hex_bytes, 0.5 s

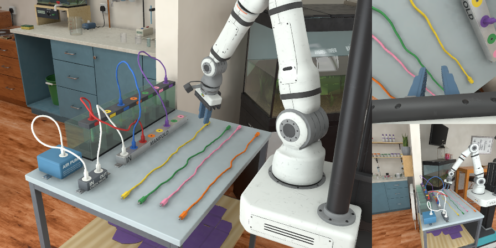R 79 555 1269, -11 97 21, -47 -24 85, 26. Camera 671, 1 42 91, 100 -2 0

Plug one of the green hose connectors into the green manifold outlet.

6238638407CF47B50AC3C
